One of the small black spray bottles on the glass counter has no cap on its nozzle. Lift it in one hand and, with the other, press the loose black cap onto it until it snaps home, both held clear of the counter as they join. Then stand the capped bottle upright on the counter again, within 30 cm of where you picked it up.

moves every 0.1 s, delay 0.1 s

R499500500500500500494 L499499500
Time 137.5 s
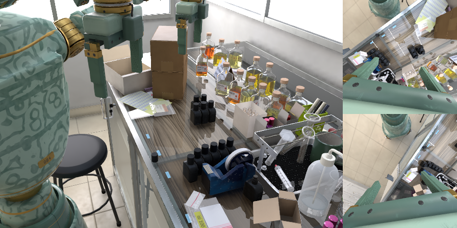C531 R477561375500600500542500591110e417521339 L515570461501600500542500591110e478537520

R502502501500503499500
R506505501501506498494
R513511502503513496500 L500500500
R520518503505521493494 L500500500
R525523504506526491500
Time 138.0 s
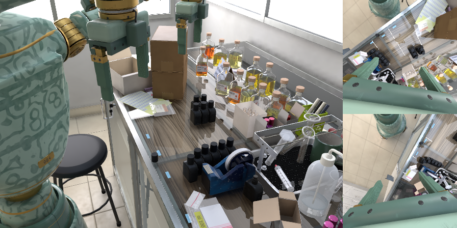C531 R482565376506600503558494581092e420525337 L515570461501600500542500591110e478537520

R527524505507528491494
R529524505509529491500
R530526505510530491494
R531526505512531491500
R532526505514531491495
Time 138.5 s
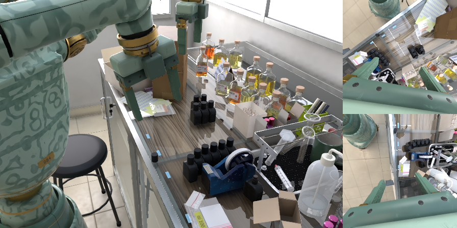C531 R498579378524596510588474539080e426537333 L515570461501600500542500591110e478537520

R531526505515530492500
R529525504515528493494
R529524505515528494500
R530525505517528494494
R531526505519528494500
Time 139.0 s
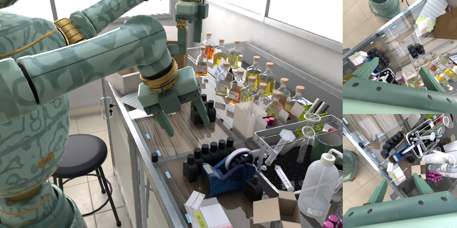C531 R512591380540590517591461488063e430548331 L515570461501600500542500591110e478537520

R531526505520528494494
R531526505521527495500
R532525505522526495494
R531526505524525495500
R531526504525525496500
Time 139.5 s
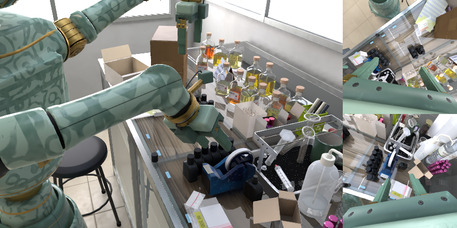C531 R530606383560576525566472430051e435569333 L515570461501600500542500591110e478537520

R529524504524522497500
R526521504521519497500
R520516503517515497500
R514511502512511498500
R507506501507506499500
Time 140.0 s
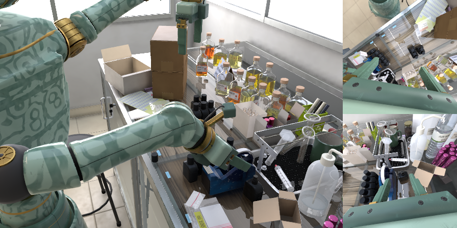C531 R541616385570565529541496409051e437582339 L515571461501600500542500591110e478537520

R503502500
R500499500501501499500
hold
R499500500
R500500500500500500481
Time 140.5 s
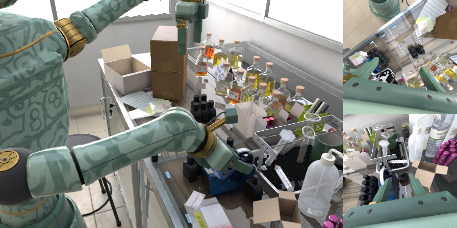C531 R543617385572563529537500407051e437584340 L515570461501600500542500591110e478537520

R502503501
R505508502
R510516503500499500500
R515523504
R517525505
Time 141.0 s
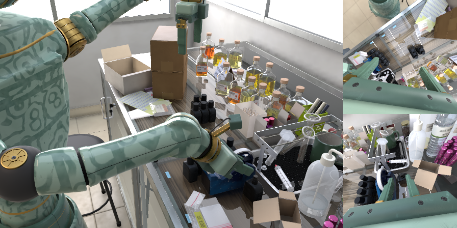C531 R546622385572563530538500407032e438586343 L515570461501600500542500591110e478537520

R516523505
R514518505
R511514505
R510509504
R507507503499500500500
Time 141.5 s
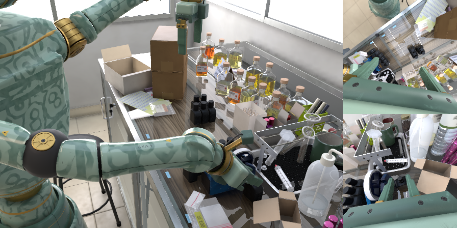C531 R553632388572563530538500408032e442589360 L515570461501600500542500591110e478537520

R503505502
R500502501
hold
hold
hold
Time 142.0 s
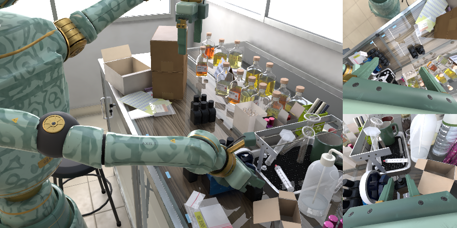C531 R555633388572563529538500408032e444586371 L515571461501600500542500591110e478537520

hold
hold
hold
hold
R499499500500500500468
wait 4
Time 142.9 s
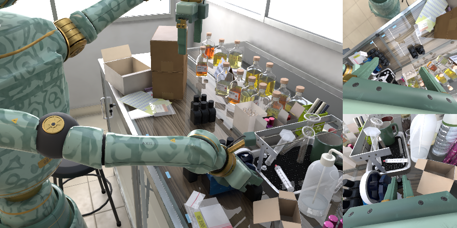C531 R555633388572563529538500408015e444586371 L515570461501600500542500591110e478537520

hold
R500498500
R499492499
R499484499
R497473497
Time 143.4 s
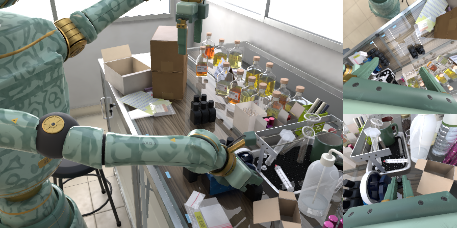C531 R555632388572563529538500407015e444586369 L515571461501600500542500591110e478537520

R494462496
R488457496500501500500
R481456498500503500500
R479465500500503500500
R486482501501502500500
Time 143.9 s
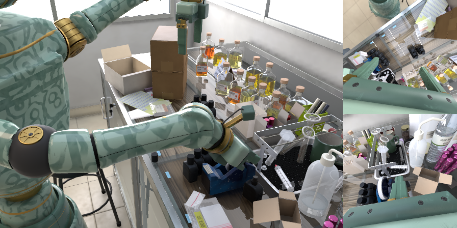C531 R551614387573563527536499407000e442581351 L515571461501600500542500591110e478537520

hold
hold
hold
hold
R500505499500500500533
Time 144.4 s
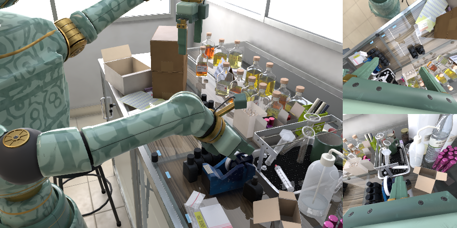C531 R547610387573563527534500406000e440579346 L515571461501600500542500591110e478537520

R501512498500499500500
R503522497
R504528497500498500500
R504530497
R505528498500498500500
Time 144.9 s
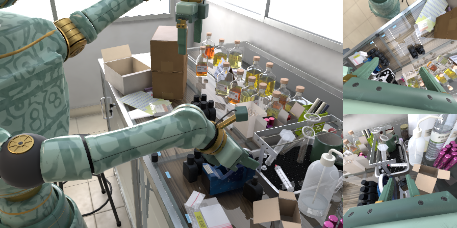C531 R549620386572563528536500407033e440585349 L515570461501600500542500591110e478537520

R508525500
R510522503
R510519505
R509514505
R508508503
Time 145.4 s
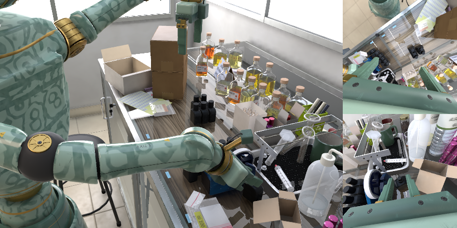C531 R553631386572563529538500407033e442588359 L515571461501600500542500591110e478537520

R504505503e504490536
R500503502e503493521
Re501497508
hold
R500499500
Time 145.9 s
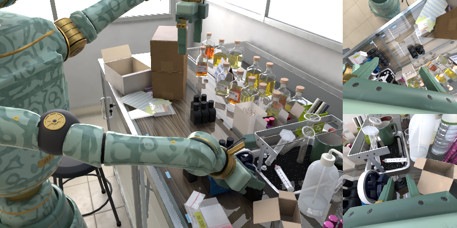C531 R555634387572563529537500407033e444585373 L515570461501600500542500591110e478537520

R500499501500500500467
hold
hold
hold
hold
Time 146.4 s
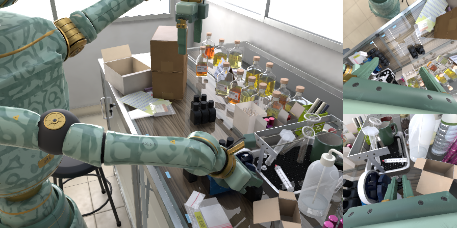C531 R555634388572563529537500407015e444585373 L515570461501600500542500591110e478537520

hold
R500499500
R500496499e500502492
R500492499e500503484
R499487499
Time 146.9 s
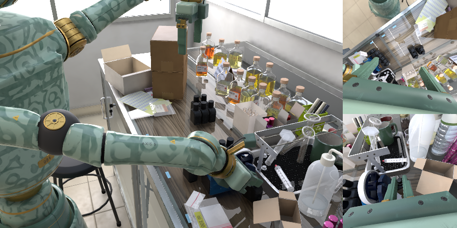C531 R555634388572563529537500407015e444585372 L515571461501600500542500591110e478537520

R498485500
R498489500
hold
R499499500
hold
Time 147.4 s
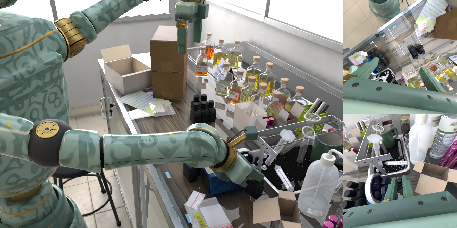C531 R555629387572563529537500407015e444586364 L515570461501600500542500591110e478537520

hold
hold
R499495499
R498489499
R496480497
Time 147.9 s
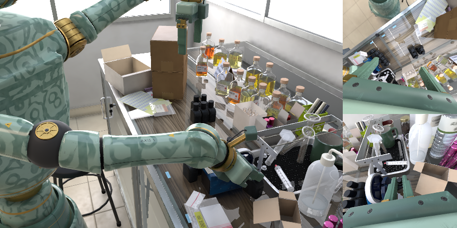C531 R555629387572563529537500407015e444586363 L515571461501600500542500591110e478537520

R494472497
R488464497500502499500
R481462498500504499500
R474463501500505500500
R470466506500506500500e490483469
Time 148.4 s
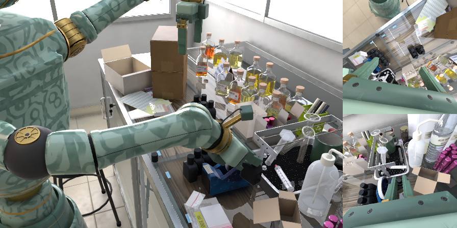C531 R549612386574562526533500406015e440578345 L515571461501600500542500591110e478537520

R469475516500507500500
R470485526500508500500
R471495535500508501500
R472500540500508501500
R472503543500508500500
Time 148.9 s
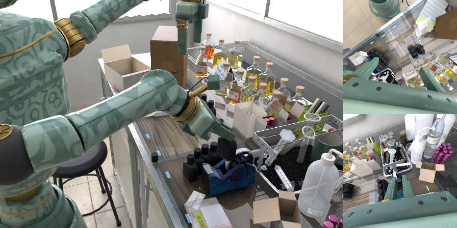C531 R535604396576563517522500402015e438573340 L515571461501600500542500591110e478537520

R472503544500508500500e508482523
R472503544500507500500e508470528
R472506542500507500500e507467533
R475513536500507500500e506474536
R478520531500506500500e505486534
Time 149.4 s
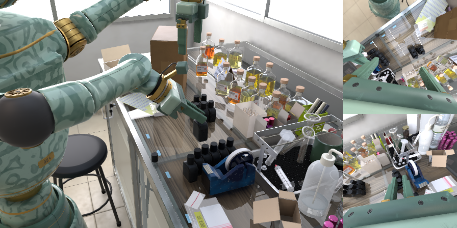C531 R521606418578562507509500400015e443562353 L515570461501600500542500591110e478537520

R482528525500504501500e505502529
R484535521500504501500
R487537516500503500500
R489535514500502500500
R493530509
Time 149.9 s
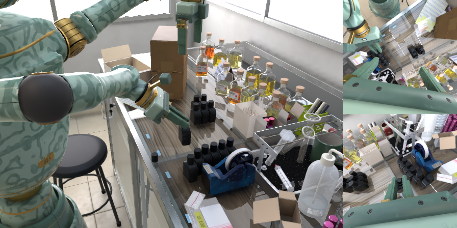C531 R512621431578563500500500400015e445564367 L515571461501600500542500591110e478537520

R496525505500501500500
R498518502
R499512501e500505504
R499507500e500500502
R500503499
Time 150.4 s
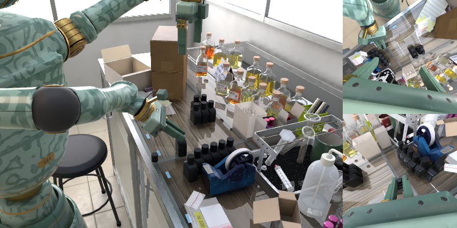C531 R510634434578563499499500400015e446571372 L515571461501600500542500591110e478537520

R499501500
hold
hold
R500499500
hold
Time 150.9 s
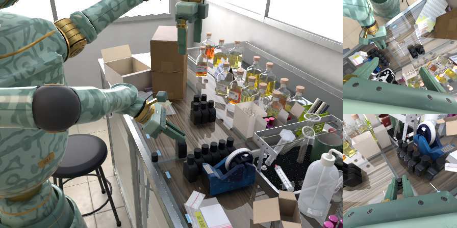C531 R510634433578563499499500400015e446571372 L515570461501600500542500591110e478537520

hold
hold
R499500500500500500525
hold
hold
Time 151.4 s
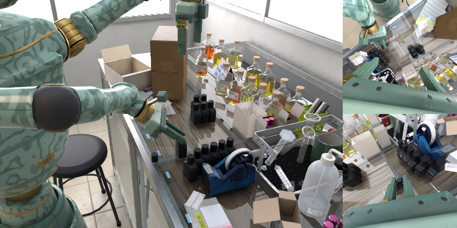C531 R511634433578563499499500400033e446571372 L515570461501600500542500591110e478538520

R500499500
hold
R497496500
R492493500500500499504
R485489498500497500500
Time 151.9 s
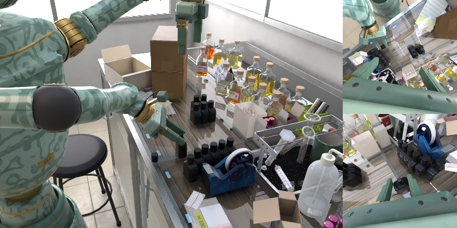C531 R510634433578563499499500400040e446571372 L515571461501600500542500591110e478538520

R479486495500493501504
R476488490499485502500
R474495485498476503505
R472500481498469503500e487493439
R470503478498464504500e481494437
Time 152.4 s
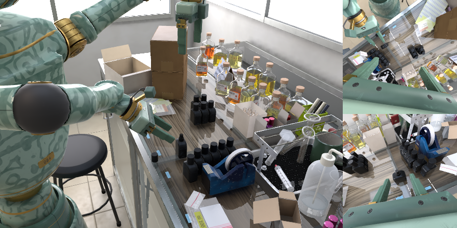C531 R498629429574565518524499403053e443564352 L515571461501600500542500591110e478538520

R469504478498464504500e478490444
R470504479498466504500e478485456
R475503484498472504500
R482501488499480503503
R490501493500489502500
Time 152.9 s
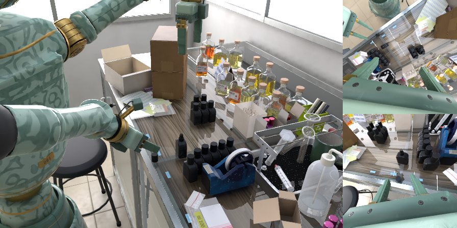C531 R485631420552570549570499428053e434558334 L515570461501600500542500591110e478538520

R496500497500495501500
R499500500
hold
hold
hold
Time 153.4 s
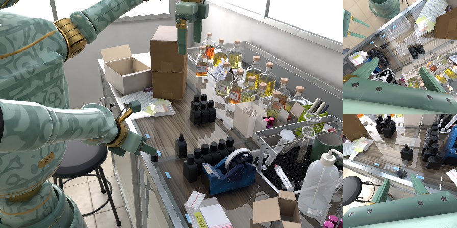C531 R482631418545571554577500436056e432555332 L515570461501600500542500591110e478537520

R499498500 L499498500
R499494500e496512491 L499494500e495489500
R499486500e492519486 L498486501e493480500
R499479499e489516487 L498478500e493474499
R499473500500500499500e488509491 L498473500500500499500e493472498
R499473500e489504494 L499473501e494472498
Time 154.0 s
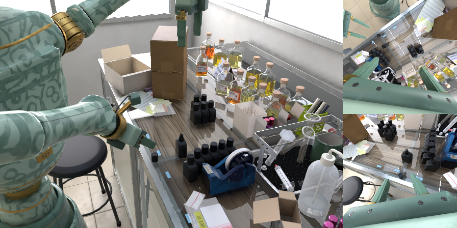C531 R482624418545571554577500436056e430560328 L514564461501600500542500591110e476530520

R500475500e490499497 L499474501e494474498
R500477500e491496499 L500477500e496476498
R500477500e492494500 L500478500e496476498
R500478500e492493501 L500479500e496477498
R500479500e493493501 L499479500e497477498
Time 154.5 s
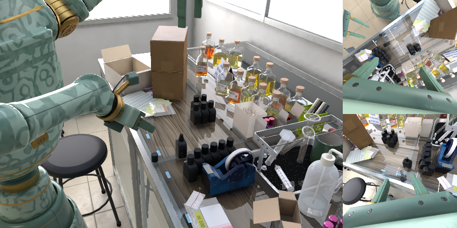C531 R482611418546571554577499436056e424559326 L514551462501600500542499591110e473517519

R499480500e493494502 L500479500e497478498
R499480500e493495502 L500480500e497478498
R500482500e493497502 L500482500e498479498
R500487500501501501500e492500503 L501487500500500500500e499482499
R500494500e494506503
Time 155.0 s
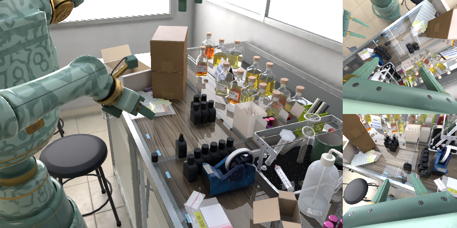C531 R482601418546571554577500436056e420556328 L515541461501600500542499591110e472503518

Re497506501
hold
hold
L499499500500500500500
L499500500500499500494
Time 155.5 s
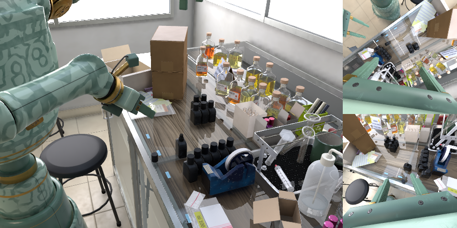C531 R482601418546571554576500435056e419557328 L515541461501600500542500591110e472503518

L499504499499497500500
L498509498497493500493
L497518496493487500500
L496527495490481499495
L496536494488475500500
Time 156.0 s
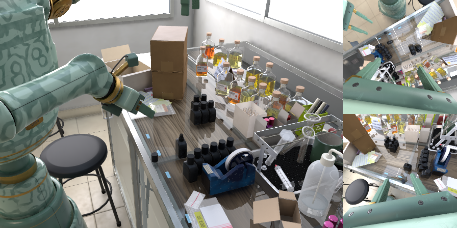C531 R482601418546571554576500435056e419557328 L514548460502600492526507596093e472507522

L495541492486471501494
L495543491485470502500
L495543491484470503495
R499501500 L494543492483470505500
R499504500500500499496 L494544492483471506494
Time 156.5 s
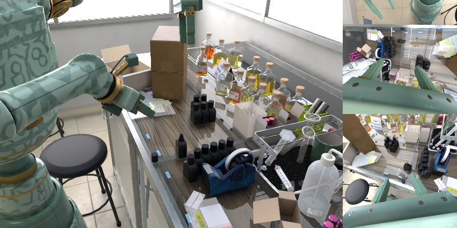C531 R482601418546571554576500435056e419557328 L512568456507595471478530593082e470518532

R499513500502501498500 L495544492483472508500
R498524499504502496500 L495543492482472510494
R497538499507503494500 L494544492481471512500
R496548499509503492500 L494546492481471513495
R496551498509504492500 L494546493481473514500
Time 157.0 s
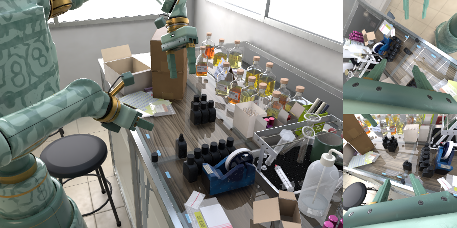C531 R481613418552564558574500433052e415567327 L510591451512584447431545557065e466532541

R496547498508504492500 L495544493480475515494
R496537499506503494500 L495543493480476516500
R497526499504502496500 L494541493481478517495
R499513499503501497500 L495537494483481516500
R499506499e492510504 L497533496485484514500
